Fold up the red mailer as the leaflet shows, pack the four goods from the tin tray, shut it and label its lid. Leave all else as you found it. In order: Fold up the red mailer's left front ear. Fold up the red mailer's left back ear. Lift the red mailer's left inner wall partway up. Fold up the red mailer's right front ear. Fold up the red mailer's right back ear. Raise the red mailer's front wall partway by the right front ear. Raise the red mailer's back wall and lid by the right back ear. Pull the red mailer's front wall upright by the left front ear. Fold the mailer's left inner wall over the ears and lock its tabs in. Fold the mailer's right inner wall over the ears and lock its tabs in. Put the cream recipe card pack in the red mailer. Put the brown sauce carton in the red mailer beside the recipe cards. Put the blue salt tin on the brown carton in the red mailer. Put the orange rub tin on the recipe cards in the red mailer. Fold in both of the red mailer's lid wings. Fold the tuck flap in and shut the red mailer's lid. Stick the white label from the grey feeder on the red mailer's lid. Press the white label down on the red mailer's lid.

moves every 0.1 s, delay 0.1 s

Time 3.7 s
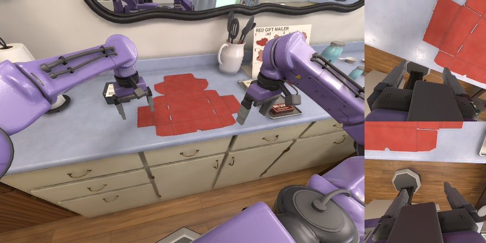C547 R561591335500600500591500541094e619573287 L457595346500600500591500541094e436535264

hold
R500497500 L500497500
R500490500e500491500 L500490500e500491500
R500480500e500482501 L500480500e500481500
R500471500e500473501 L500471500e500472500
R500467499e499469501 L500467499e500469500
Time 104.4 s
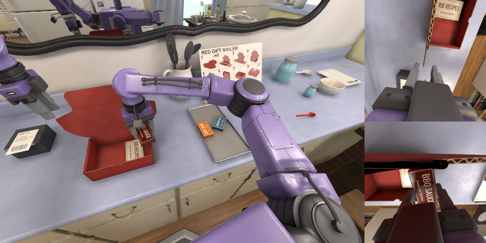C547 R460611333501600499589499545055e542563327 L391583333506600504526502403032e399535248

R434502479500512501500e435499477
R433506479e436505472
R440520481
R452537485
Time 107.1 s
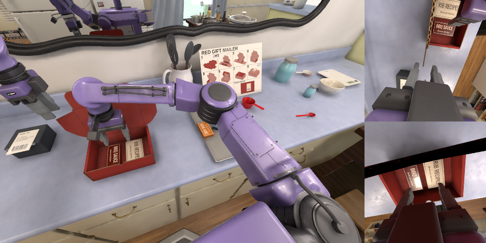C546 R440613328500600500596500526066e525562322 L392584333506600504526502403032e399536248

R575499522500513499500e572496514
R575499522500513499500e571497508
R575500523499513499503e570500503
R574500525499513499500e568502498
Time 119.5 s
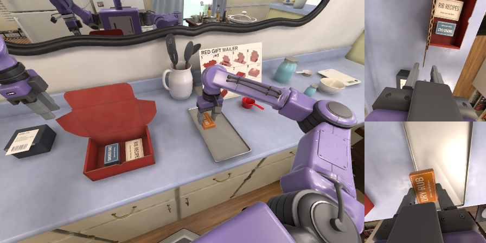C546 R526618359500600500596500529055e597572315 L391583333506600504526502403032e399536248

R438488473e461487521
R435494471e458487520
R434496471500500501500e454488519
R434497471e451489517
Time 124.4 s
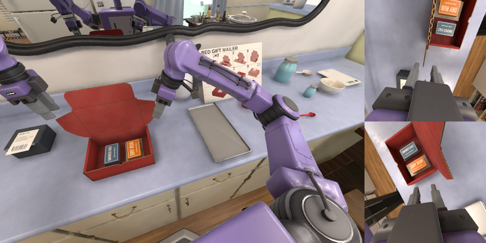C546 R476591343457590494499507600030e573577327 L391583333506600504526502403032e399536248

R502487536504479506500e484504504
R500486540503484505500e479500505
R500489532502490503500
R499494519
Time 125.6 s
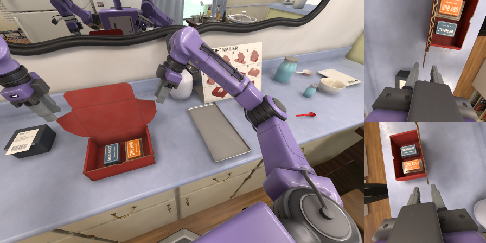C546 R475589358452587486471499596030e565580328 L391587333506600504527502404032e398536248

R489519498e496514499 L500519499
Re498509499 L501508499
R500502499500500501500
R500500499500500501470 L501501500500500500468
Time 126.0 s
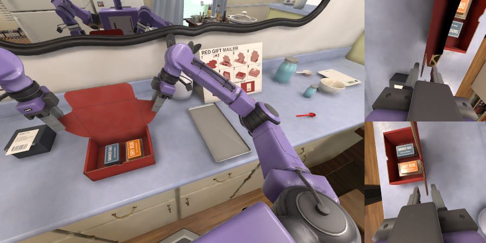C547 R470598357452587487470497595030e564585328 L392597332506600504530502405032e396538246

hold
R499500500500500500500
hold
hold
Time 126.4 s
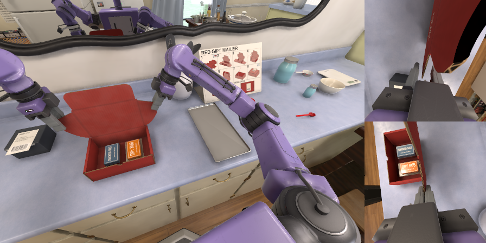C547 R470598357451586487470497595006e564586328 L392597332506600504530502405032e396538247

hold
R500500499500501500500 L500499499500499500500
R501500496500508500500 L502499496500492500500
R502500493500516500500 L503500493500484499500
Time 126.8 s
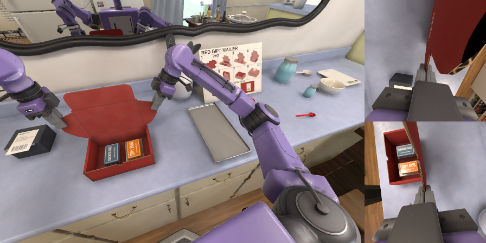C547 R470598357451586487470497595006e564586328 L392597333506600504530502405006e396538247

R502500489500523500500 L505500490500477499500
R502500487500526500500 L506500489500474499500
R501500487500526501500e515498497 L507500489500473499500
R499500487499526501500 L508500490500473499500
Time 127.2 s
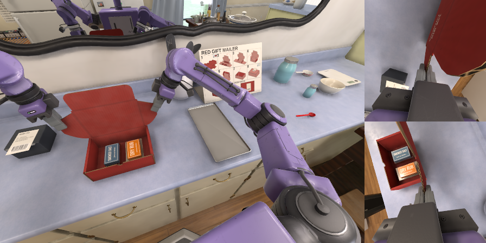C546 R470598355450586497490497599006e569585327 L393597330506600505548502412006e396535244

R498500487499526501500 L508500490500473499500
R497500486499526501500 L509500491500474499500
R496500486500526500500 L510500491500474499500
R495500486500526500500e498491501 L511499492500474499500e508487492
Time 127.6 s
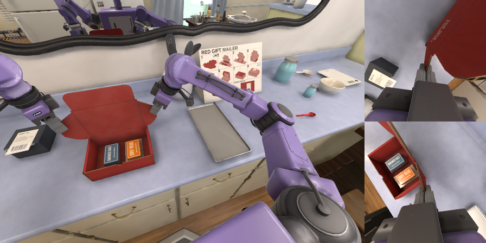C547 R471598352450586510515498599006e573583326 L395597327505600507569502427006e398530240

R494500487500526500500e494491502 L512499493500473500500e509487493
R493500488500526501500e490491503 L512499494500473500500e511488495
R493500488500526501500e487487504 L513499495500474499500
R492500489500527501500e484486504 L513499496500474499500
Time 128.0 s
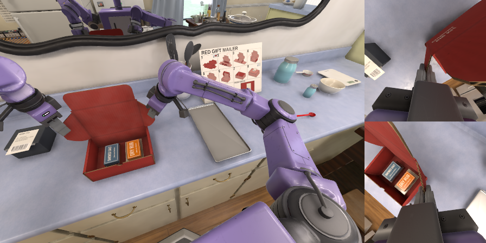C546 R469598347455586525545498589006e572581327 L398597325502600508589502454006e401526238

R492500490500527501500e481484504 L513500497500474499500
R491500491500527500500e478481504 L513499498500474499500
R490500491500526500500e476482504 L514500498500474499500
R490500492500526500500 L514499499500474499500
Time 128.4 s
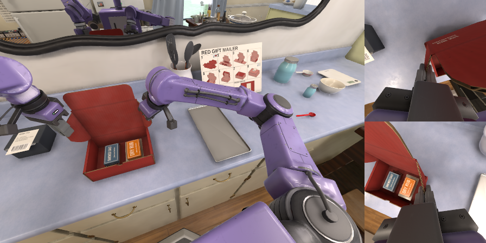C546 R467598344463585537569498572006e567576328 L402597323501600509598501481006e405523237

R489500492500526501500 L514500500500474500500
R489500493500527501500 L514500501500474500500
R488500494500527501500 L513500502500474500500
R489501495500526501500e468478497 L513500502502475499500
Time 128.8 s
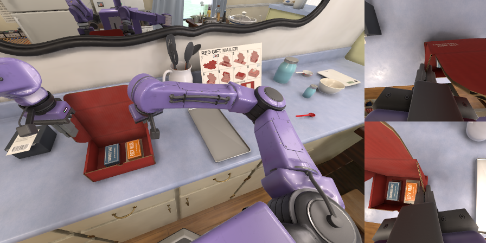C546 R464599342473585545585499553006e559570329 L405598323499600509600500506006e411519238

R492504492505520503500e477484497 L512503498507480501500
R497507489512514505500e487492498 L511507492513486503500
R500512485518508507500 L510511487519491505500
R503514483522506508500 L510514484522494506500
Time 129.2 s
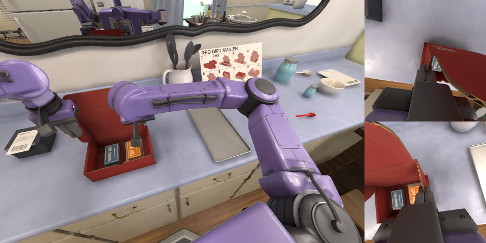C546 R461599339485583554596500527006e551563328 L409598323495599514594500533006e417516236

R504517483524503508500 L509517483524498507500
R504518484524500507500e491501500 L506518483524500508500
R504517487522498506500e491505500 L504517485521502508500e514490475
R504515490518497504500 L502515487517503507500e497496480
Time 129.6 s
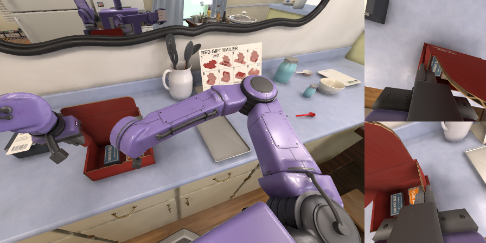C546 R462604334482565574597502522006e549562328 L412603318487592538593498537006e424510225

R504513493515497503500 L502513490514504506500e482501484
R502511494513497502500 L502512492512504505500e480503488
R501508496 L503509495508503503500e485503493
R501505497 Le491502497
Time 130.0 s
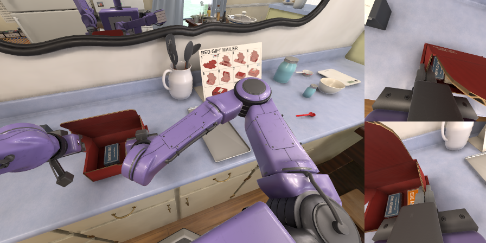C546 R463608331477551583597502525006e546563328 L412607314482583552594498535006e423509220

hold
L502501500
hold
R500500500500500500500
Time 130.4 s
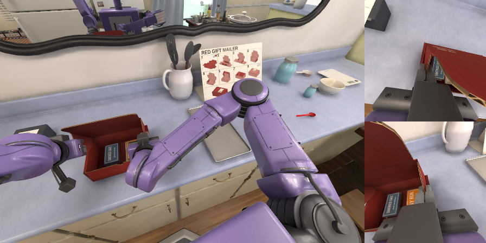C546 R464609330475546586596502527006e546564328 L412608314481580557594498533006e421509219

L501500500500501500516
hold
hold
hold
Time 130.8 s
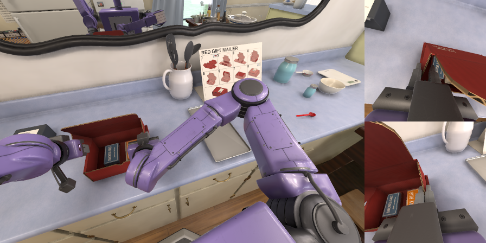C546 R464609330475546586596501527006e545564328 L413608313482580557594498533022e421509219

L501496496e478506490
L503486489e447518473
L505476483e426531459
L501472481499503500500e419543457
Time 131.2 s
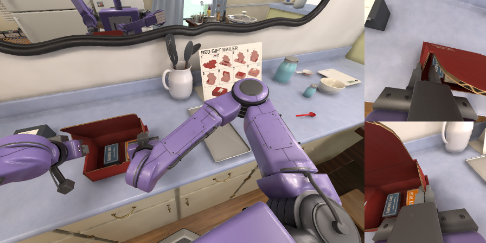C547 R464609330475546585596502527006e545564327 L413606312482580557595498532022e415510216

L491477485496510500500e423554464
L481483491492517501500e431560474
L475487496489521501500e441562483
L474486499488523501500e455556492
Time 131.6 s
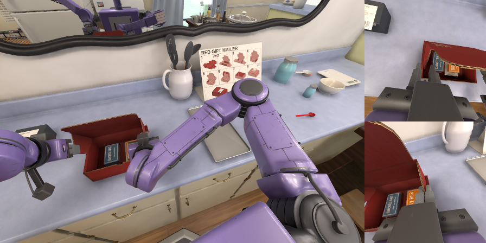C546 R464609330475545586596502527006e546564328 L411599308488582555597500522022e391525204

L476483502488524500500e468545501
L481479505488524500500e481529510
L487476508488524500500e492512518
L492474511488524500505
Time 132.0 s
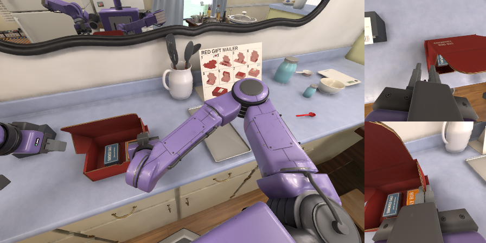C546 R464609330475545586596502527006e546564328 L404593308500589546600501497022e379540203

L496473512488524500500
L499473514489524500507
L502474515489524500500
L507477517489524500506
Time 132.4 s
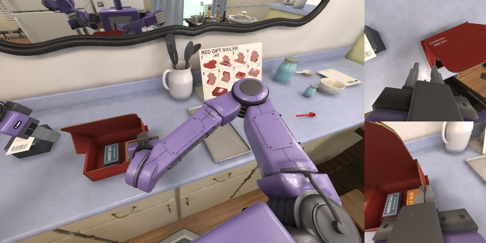C546 R464609330475545586596502527006e545564328 L402585312510594532596499471033e379539211

L512482519488524500500
L517487520488524500506
L521493520489524500500
L523497519489524500505
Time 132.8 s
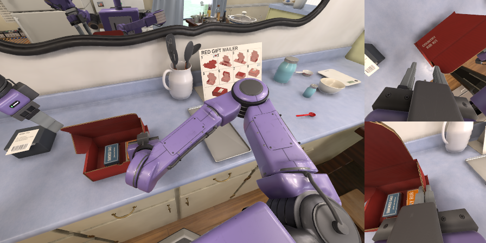C546 R464609330475545586596502527006e545564328 L406579317517597516585494447045e385535224

L524499518489524500500
L525500518489524500506e526504548
L525500518489524500500e529507548
L525501517489523501506e532509547
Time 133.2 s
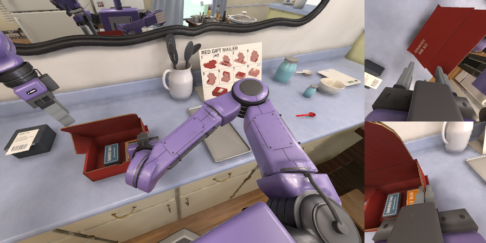C546 R464609330475545586596502527006e545564328 L413579323519598499568486428056e393534239

L526501516489523501500e536510546
L527503514489523501500
L528503512488524500500
L531505510489523500500
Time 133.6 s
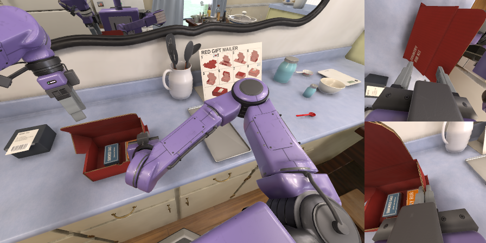C546 R464609330475545586596501527006e545564328 L421579328516597483548477416061e403537253

L537507508490520500500
L537510504493515500500
L529512497
L517513490
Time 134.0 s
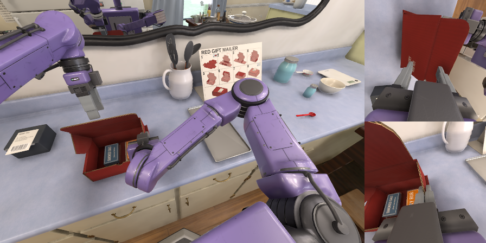C547 R464609330475545586596502527006e545564328 L432581330511595470530468410061e416541264

L508516485
L504518484
L503521486
L503523489e481504493
